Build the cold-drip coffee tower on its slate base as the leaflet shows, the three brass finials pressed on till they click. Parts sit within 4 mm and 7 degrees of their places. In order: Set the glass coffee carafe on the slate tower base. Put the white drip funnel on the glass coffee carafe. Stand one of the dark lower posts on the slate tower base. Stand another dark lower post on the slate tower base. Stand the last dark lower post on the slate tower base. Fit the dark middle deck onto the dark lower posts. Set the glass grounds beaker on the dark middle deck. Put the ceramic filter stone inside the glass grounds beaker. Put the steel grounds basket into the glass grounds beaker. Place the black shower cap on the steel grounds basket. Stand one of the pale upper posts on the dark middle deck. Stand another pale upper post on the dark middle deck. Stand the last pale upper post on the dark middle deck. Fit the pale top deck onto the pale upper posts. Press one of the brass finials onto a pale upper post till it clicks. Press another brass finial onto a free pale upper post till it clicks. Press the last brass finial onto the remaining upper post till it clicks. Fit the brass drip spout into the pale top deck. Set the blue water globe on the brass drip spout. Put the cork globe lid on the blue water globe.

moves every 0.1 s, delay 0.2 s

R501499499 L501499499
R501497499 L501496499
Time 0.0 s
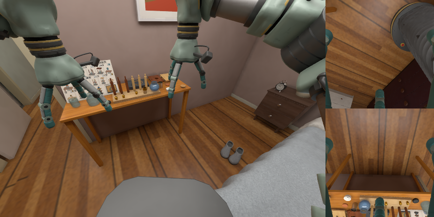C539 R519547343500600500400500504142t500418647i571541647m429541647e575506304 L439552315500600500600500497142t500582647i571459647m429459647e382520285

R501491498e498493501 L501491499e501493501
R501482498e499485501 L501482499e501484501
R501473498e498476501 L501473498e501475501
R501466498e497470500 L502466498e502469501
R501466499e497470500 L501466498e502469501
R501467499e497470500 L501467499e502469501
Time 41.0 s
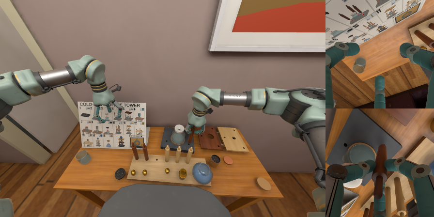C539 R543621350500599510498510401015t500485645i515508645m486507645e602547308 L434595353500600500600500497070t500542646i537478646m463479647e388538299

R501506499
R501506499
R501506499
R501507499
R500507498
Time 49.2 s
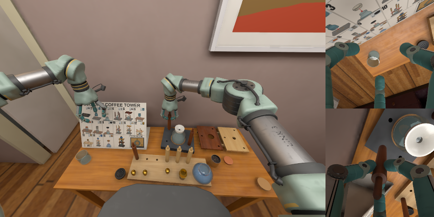C539 R516617375503599510487510401016t500485645i514508645m485508645e567547320 L414595354500600500600500497070t500542646i537478646m463479647e380539291

R526506497
R516503497
hold
hold
R501499498
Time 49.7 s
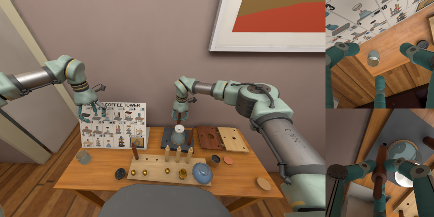C539 R529620376503599510486511402016t500485645i514508645m485508645e575549319 L414594354500600500600500497070t500542646i537478646m463479647e380539291

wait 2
R501499499
R502501499499501501500
R503503499498501502500
R503504499
R503505499
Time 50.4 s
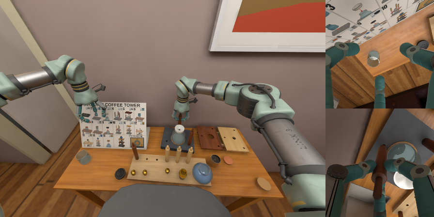C539 R529621376503599510485511402016t500485645i514508645m485508645e575549319 L414595354500600500600500497070t500542646i537478646m463479647e380539291

R502506498
R501506498
R501506498
R501506499
R501506499
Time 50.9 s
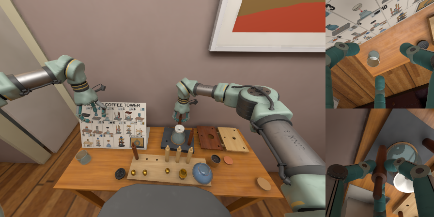C539 R530623376502600508485509402016t500485645i514508645m485508645e575551319 L414595354500600500600500497070t500542646i537478646m463479647e380539291

R501506498
R501506498
R501507498
R501506498
R501504499
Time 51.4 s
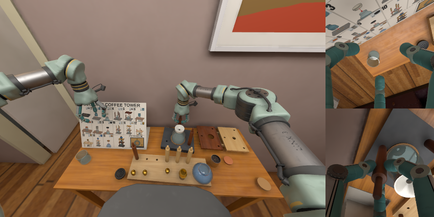C539 R530626376502600508485509402016t500485645i514508645m485508645e575553319 L414595354500600500600500497070t500542646i537478646m463479647e380539291

R501499498
hold
hold
hold
hold
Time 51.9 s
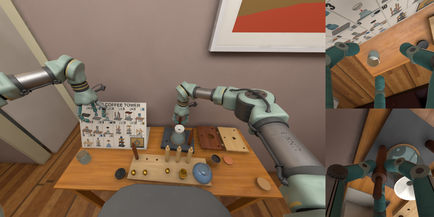C539 R530627376502600509485509402016t500485645i514508645m485508645e575554319 L414595354500600500600500497070t500542646i537478646m463479647e380539291

hold
Rt500515492i480490488m520490488 L500498498
R501498499t500506497i492496496m508496496 L492498499
Rt500499500i501500500m499500500 L481498499
R501497499t500498500i502501500m499501500 L469498500
R500496499t500497500i502501500m498501500 L464499500
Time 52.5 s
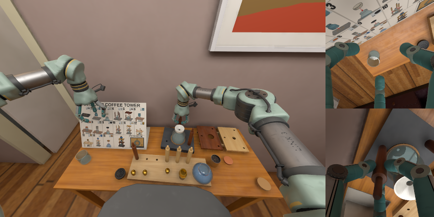C539 R530627376502600508485509402017t500485645i514508645m485509645e575553319 L413595354500600500600500497070t500542646i537478646m463479647e380539291

R501490498t500496500i503502500m497502500 L468499500
R501482498t500493500i505503500m494503500 L476499499
R501474498t500494501i505503501m496503501 L487498499
R501470499t500496501i504502501m497502501
R501467499t500498501
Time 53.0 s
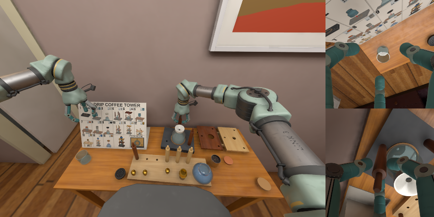C539 R530623376502600509485509402031t500476646i520512646m479512646e576551319 L400595354500600500600500497070t500542646i537478646m463479647e377539287

R500466498
R492465492t500499500
R483467485t500498500i502501500m499501500
R468473475
R456480467t500499500i501501500
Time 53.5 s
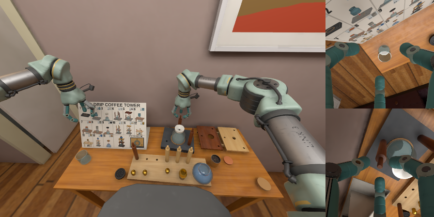C539 R529611375502600509484509402035t500474647i522512647m478513646e576544318 L400595354500600500600500497070t500542646i537478646m463479647e376539287

R447487460m499500500
R444492458
R443495456500499501500
R443497456
R443498456
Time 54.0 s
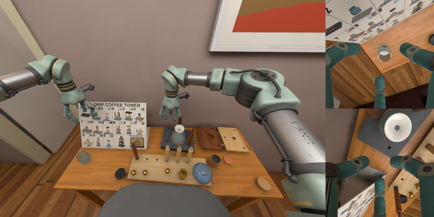C539 R508605360502600509485509402038t500473647i523513647m477513647e567537318 L400595354500600500600500497070t500542646i537478646m463479647e377539287

R443499456501500501500
R443500456
R443501456
R445503457
R448505459
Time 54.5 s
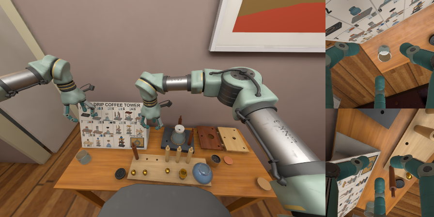C539 R486604344501600510485510402038t500473647i523513647m477513647e555537319 L400595354500600500600500497070t500542646i537478646m463479647e377539287

R456509465
R465512471
R476513479
R486511486
R493506492
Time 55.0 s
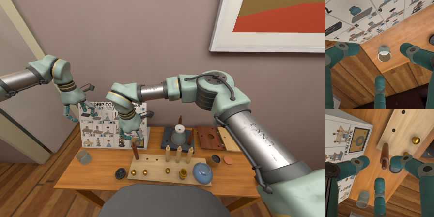C539 R467608330501600510485510402038t500473647i523513647m477513647e538539317 L400595354500600500600500497070t500542646i537478646m463479647e377539287

hold
R500500498
hold
hold
R502507499501500501500
R502515500
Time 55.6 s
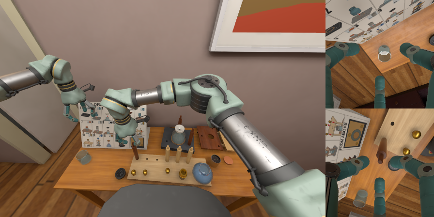C539 R464611327501600510485510402038t500473647i523513647m477513647e534541317 L400595354500600500600500497070t500542646i537478646m463479647e377539287

R502526500501501501500
R501532500
R501535499
R501532499
R501525498
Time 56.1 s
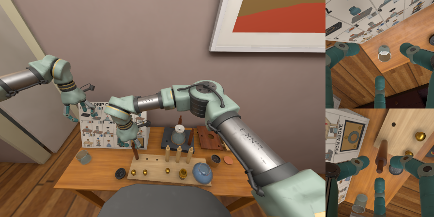C539 R464621328500599510484510402038t500473647i523513647m477513647e534548317 L400595354500600500600500497070t500542646i537478646m463479647e377539287

R501517498t500505500i497498500m504498500
R501509498t500512500i490494500m510494500
R501505499i490494500m510494500
Rt500506498i492495497m508496497
Rt500513494i484490491m516491491
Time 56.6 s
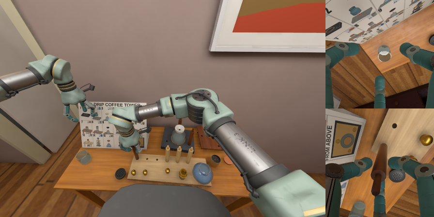C539 R465628327500599511484510402020t500483647i516509647m484509647e533553318 L400595354500600500600500497070t500542646i537478646m463479647e377539287

Rt500520489i476486484m524486484
Rt500521489i475486483m525486483
hold
Rt500519489
hold
hold
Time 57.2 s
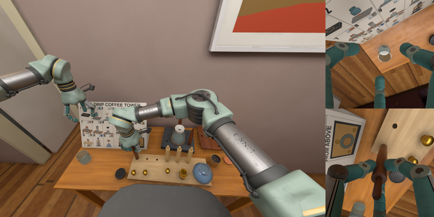C539 R464629327500599511484510402016t500485646i514508646m486508646e533553318 L400595354500600500600500497070t500542646i537478646m463479647e377539287

R501494499
R501487499
R504478501
R510472504
R521471511
R534475520
R546482529
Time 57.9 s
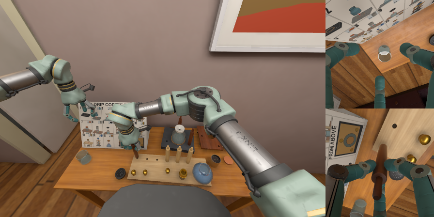C539 R466622328500599511484511402015t500485646i514508646m486508646e536548318 L400595354500600500600500497070t500542646i537478646m463479647e377539287

R554489534
R557493536
R558496535
R557498534
R555500532
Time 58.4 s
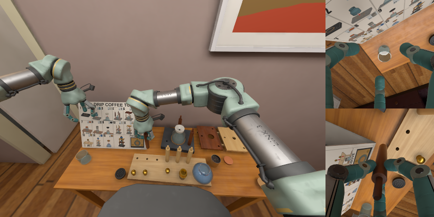C539 R482617339500599511484510402015t500485646i514508646m486508646e550544320 L400595354500600500600500497070t500542646i537478646m463479647e377539287

R550503529
R541507524
R531509517
R520509511
R512506505
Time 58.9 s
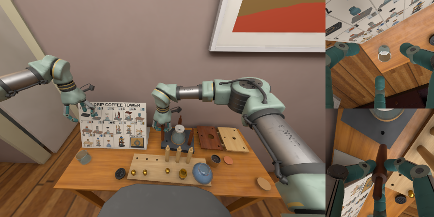C539 R504618354500599510484510402015t500485646i514508646m486508646e569545319 L400595354500600500600500497070t500542646i537478646m463479647e376539287

hold
hold
R501499499500499500500
R501499499
hold
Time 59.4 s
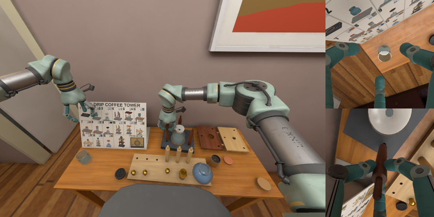C539 R508620356500599511484510402015t500485646i514508646m486508646e570546319 L400595354500600500600500497070t500542646i537478646m463479647e376539287

hold
hold
R501501499499500500500
R502503500498500501500
R502505500
R502505499
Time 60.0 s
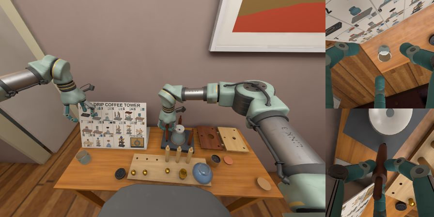C539 R508621356500600510485510402015t500485646i514508646m486508646e570547319 L400595354500600500600500497070t500542646i537478646m463479647e377539287

R502505499
R501506498
R501506498
R501507498
R501506499
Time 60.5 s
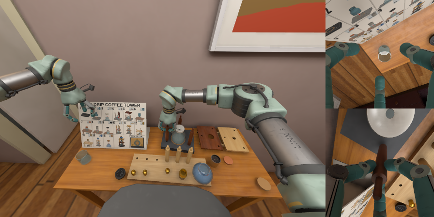C539 R508624356499600509485508401015t500485646i514508646m486508646e570549320 L400595354500600500600500497070t500542646i537478646m463479647e377539287

R501507499
R501506499
R501506499
R501506499
hold
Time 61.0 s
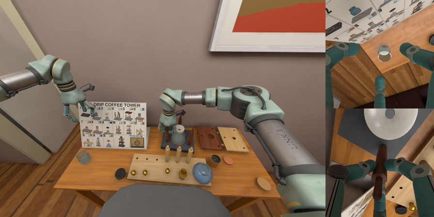C539 R508627356499600508485508401015t500485646i514508646m486508646e570551320 L400595354500600500600500497070t500542646i537478646m463479647e377539287

R501499499
hold
hold
R501499499
hold
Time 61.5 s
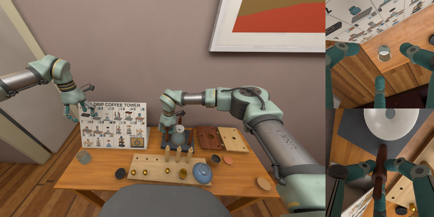C539 R508627356499600508485508401015t500485645i514508646m486508645e570551320 L400595354500600500600500497070t500542646i537478646m463479647e377539287

hold
Rt500518490i477487484m523486484
Rt500509496i488493494m512493494
R501498498t500499500i500500501m500500501
R501497498t500498500i501501500m499501500
Rt500498500i502501500m498501500
R501493499t500497499i503502499m497502499
R501487499t500493500i506504500m494504500
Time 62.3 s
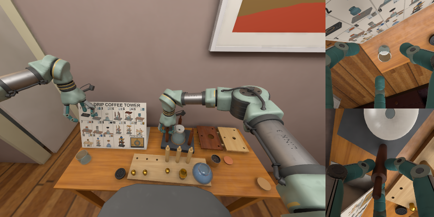C539 R508627356499600508485508401019t500483646i516509647m484509647e570551320 L400595354500600500600500497070t500542646i537478646m463479647e377539287

R501480499m495503500
R501475499t500495501
R501473498
R501472499
R502471499t500499500
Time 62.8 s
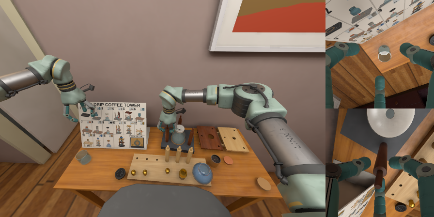C539 R508622356499600509485508401033t500476646i522513646m479512646e571548319 L400595354500600500600500497070t500542646i537478646m463479647e377539287

R505470499t500499500i501500500m499501500
R513470501499501500500t500490500i508505500m491505500
R526471502499503500500t500482500i515509500m484509500
R540476505499505500500t500476500i521512500m479512500
R550481507499506500500t500475500i523513500m477513500
